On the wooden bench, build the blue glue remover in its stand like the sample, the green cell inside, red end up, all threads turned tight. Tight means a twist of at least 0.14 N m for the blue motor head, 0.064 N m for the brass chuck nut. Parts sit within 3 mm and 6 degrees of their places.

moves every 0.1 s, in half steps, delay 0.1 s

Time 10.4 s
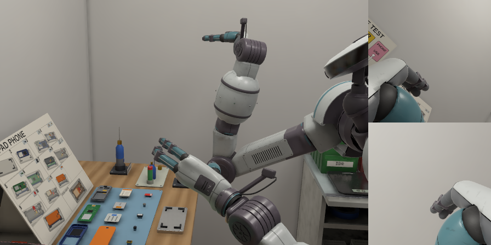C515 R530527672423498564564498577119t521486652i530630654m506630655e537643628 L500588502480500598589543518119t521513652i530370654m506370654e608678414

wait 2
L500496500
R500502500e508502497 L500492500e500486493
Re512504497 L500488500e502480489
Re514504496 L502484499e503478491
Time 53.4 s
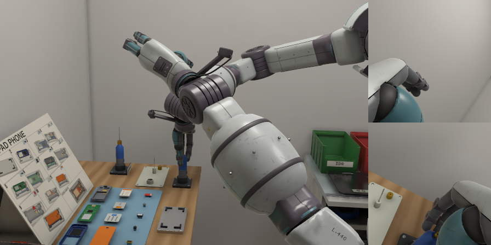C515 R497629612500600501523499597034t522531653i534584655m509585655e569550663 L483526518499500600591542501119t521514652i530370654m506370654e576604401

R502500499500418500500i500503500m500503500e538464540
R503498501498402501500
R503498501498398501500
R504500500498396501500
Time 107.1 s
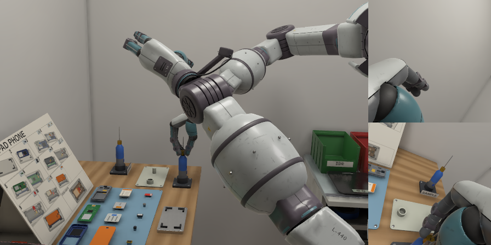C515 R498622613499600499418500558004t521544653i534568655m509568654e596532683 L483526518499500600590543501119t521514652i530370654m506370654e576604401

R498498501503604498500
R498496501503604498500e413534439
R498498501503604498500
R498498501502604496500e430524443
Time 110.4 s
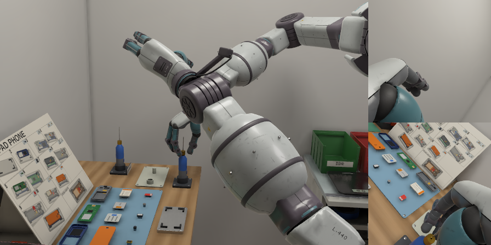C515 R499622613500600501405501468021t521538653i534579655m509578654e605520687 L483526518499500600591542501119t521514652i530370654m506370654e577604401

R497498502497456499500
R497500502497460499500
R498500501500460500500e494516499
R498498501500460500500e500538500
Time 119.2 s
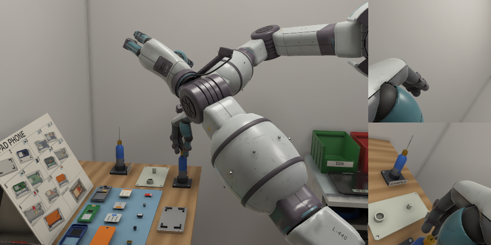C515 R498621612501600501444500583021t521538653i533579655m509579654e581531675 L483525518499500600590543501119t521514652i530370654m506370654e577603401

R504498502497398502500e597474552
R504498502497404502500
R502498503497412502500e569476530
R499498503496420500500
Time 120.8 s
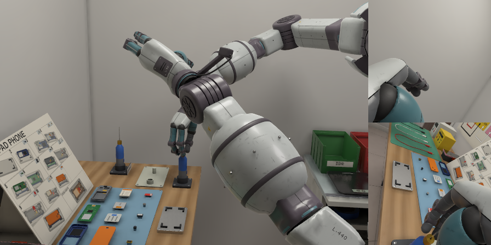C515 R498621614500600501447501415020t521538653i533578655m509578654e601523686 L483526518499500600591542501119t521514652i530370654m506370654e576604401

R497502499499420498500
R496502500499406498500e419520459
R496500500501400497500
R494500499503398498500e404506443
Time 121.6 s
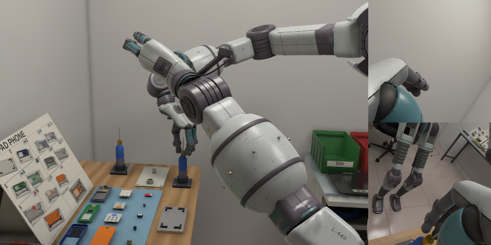C515 R497622613499600498572499431020t521538653i533578655m509578654e572531669 L483526518499500600591542501119t521514652i530370654m506370654e576604401

R499498498506396498500
R499500498506408498500e453482456
R497500499506444498500
R497498502
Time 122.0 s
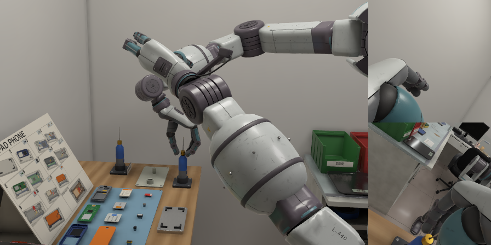C515 R497622612500600498600500498020t521538653i533578655m509578654e560527659 L483526518499500600591542501119t521514652i530370654m506370654e577604401

hold
hold
R500500500501500502500
R500500500
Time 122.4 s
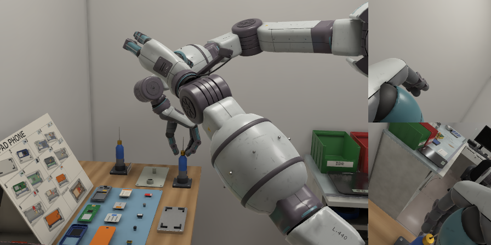C515 R497621613501600500600499506020t521538653i533578655m509578654e558526657 L483526518499500600591543501119t521514652i530370654m506370654e577604401

hold
Rt500502500i500497500m500498500
Rt500504500i500495500m500495500
Rt500504500i500494500
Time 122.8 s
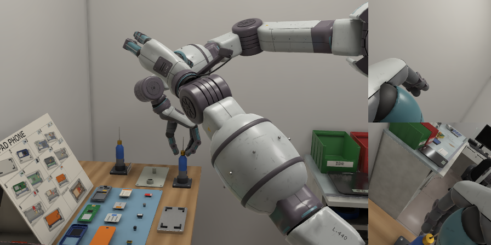C515 R497621613500600500600500506020t522538653i533578655m509578654e558526657 L483526518499500600591543501119t521514652i530370654m506370654e577604401

R501500502t500504500i500494500m500495500
R501500502500502500500t500504500i500494500m500495500
Rt500504500i500494500m500495500
Rt500504500i500499499m500500499
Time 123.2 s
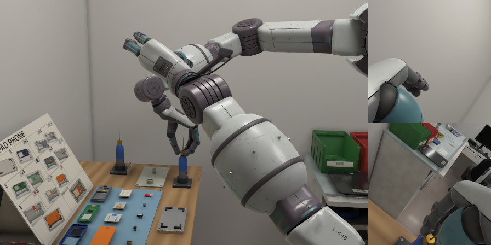C515 R497621613500600500600500506009t522543653i534571655m509572655e558526658 L483526518499500600591542501119t521514652i530370654m506370654e577604401

Rt500502499i499497499m500498499
Rt500506498i499496498m499497498
R500502500500502500500t501508497i499494498m499494498
R500500500500512500500
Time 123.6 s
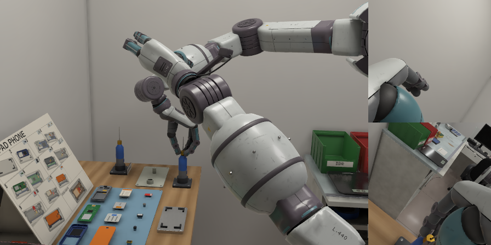C515 R497621613500600500600500505007t522544653i534570655m509572655e558526658 L483526518499500600591542501119t521514652i530370654m506370654e577604401

R500500500500546500500t500505499i499496499m500497499
R501500502500580500500i499497499e531510530
R500500504500598500500
R502500503500602500500t501506498i499497499e560508552
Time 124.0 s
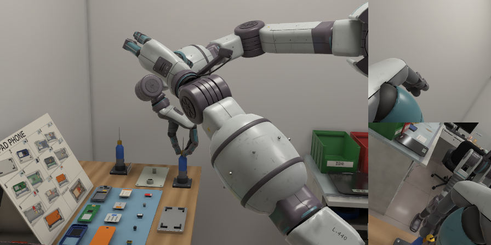C515 R497622613500600501596500473005t521544653i534569655m509570654e562527661 L483526518499500600591542501119t521514652i530370654m506370654e577604401

R502500503498602501500t501507498i499496499m500497499
R502500503497602502500t502508497m500496498e582500561
R504500502498604504500
R504498502499604503500t502507498i499496498e594490558
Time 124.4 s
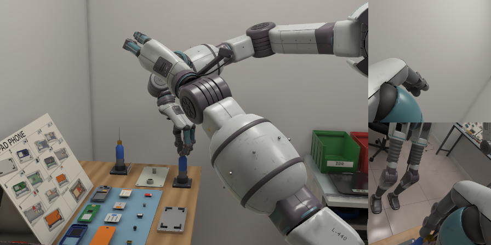C515 R497622613501600501551501414005t521545653i534569655m509571654e576529672 L483526518499500600591542501119t521514652i530370654m506370654e576604401

R504500502497602502500
R503498501498596504500e586480545
R504498500498582504500
R503498501498566504500
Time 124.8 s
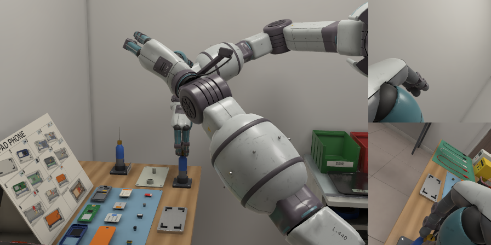C515 R498622613502600502477502403005t521545653i534569654m509571654e594526683 L483526518499500600591542501119t521514652i530370654m506370654e577604401

R503500501499560503500e539472516
R502500499499556503500
R502498499499550503500
R503500498499544503500e519490507
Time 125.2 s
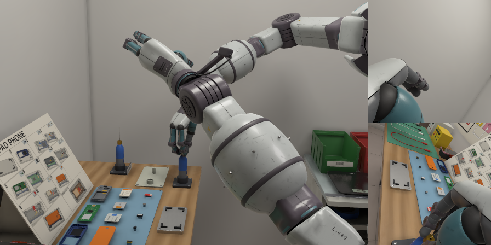C515 R498622613501600500435501424005t522545653i534569654m509571654e602520686 L483526518499500600590543501119t521514652i530370654m506370654e577603401

R503498498501542502500e523510509
R503498498501544502500
R502498499501548502500
R502498499501550502500
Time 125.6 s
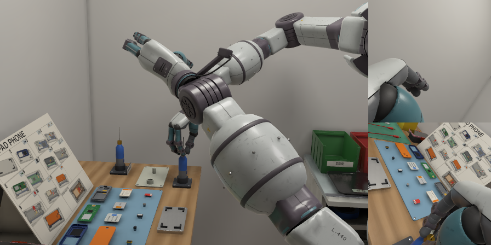C515 R498622613501600500414501450005t521545653i534569654m509571654e606521688 L483526518499500600591542501119t521514652i530370654m506370654e576604401

R502500499501550502500
R502498499503552501500
R502498499503564501500
R501498497504576502500
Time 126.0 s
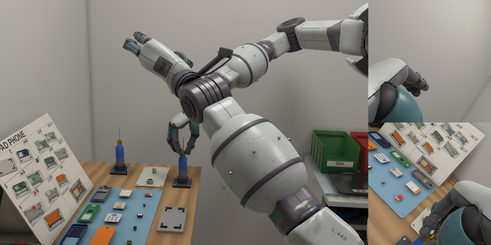C515 R498622613501600499401501486005t522545653i534569654m509571654e607526688 L483526518499500600591542501119t521514652i530370654m506370654e576604401

R499498498504584502500e448524479
R499498498503594501500
R499498498503602501500e410524456
R499500498504604500500
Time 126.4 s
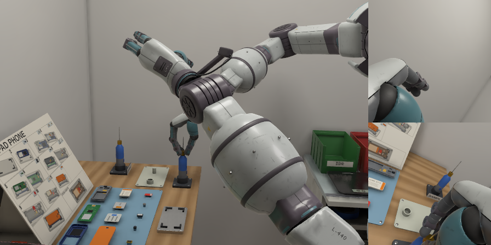C515 R498622612500600498412501547005t522545653i534570654m509571654e597531683 L483526518499500600590543501119t521514652i530370654m506370654e576604401

R496498498503602498500e403530441
R497498499503602498500
R497498499505604497500e420538438
R497500499504604495500e428530439
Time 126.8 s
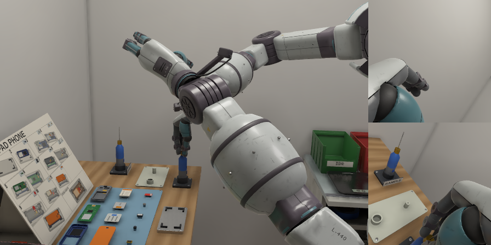C515 R498622612499600498470502595005t522545653i534569654m509570654e579538673 L483526518499500600591542501119t521514652i530370654m506370654e576604401

R497500499504584495500e442504454
R499498498503542498500
hold
hold
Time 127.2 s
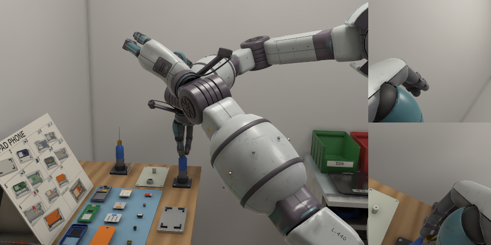C515 R497622612499600500527501596005t522545653i534569654m509570654e568541664 L482526518499500600591542501119t521514652i530370654m506370654e576604401

hold
Rt501507498i499496499m500497499
Rt500505498i499497499m500498499
Rt500503499i500498499
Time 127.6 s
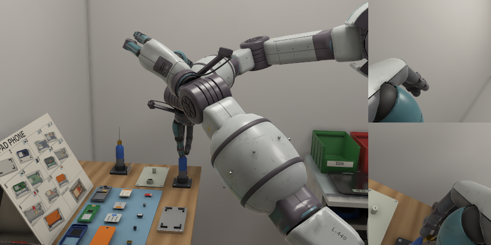C515 R497622612500600500527500596005t522545653i534569654m509570654e568541664 L483526518499500600591542501119t521514652i530370654m506370654e576604401

Rt501500500i500499500m500499500e494486499
R500500500500498500500t500499500i500501500m500501500
Re494478499
R500500500500498500500t500499500
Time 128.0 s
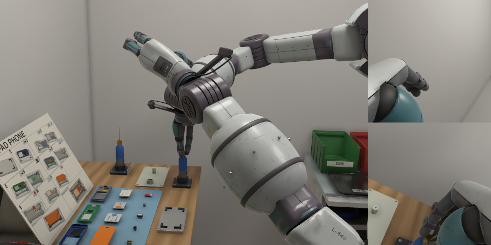C515 R497622612500600500526500597007t522543653i534570655m509571654e567539664 L483526518499500600591543501119t521514652i530370654m506370654e576604401

R500498500500498500500t500499500i500501500m500502500
Rt500496500i500504499m500505499
R498498501500498500500t500495501i500508500m500507500
R500500500500478500500t500496500i499509499
